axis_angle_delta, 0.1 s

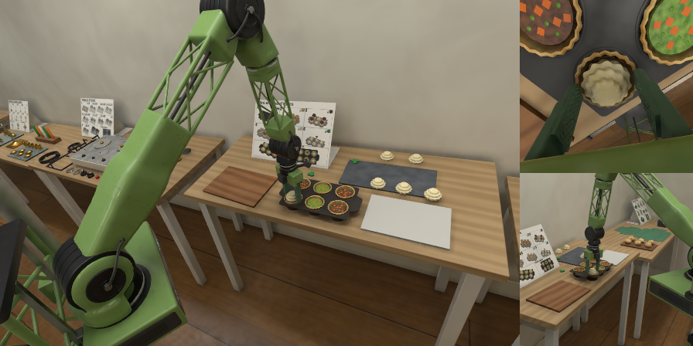R 706 182 50, 0 0 -100, 7 -100 0, 63. Base. Camera 264 -588 822, 32 75 -58, 85 -50 -18

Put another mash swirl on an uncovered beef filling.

position: 0.1 -0.1 0.2; gripper: 7.0
base: 0.0 0.0 0.0
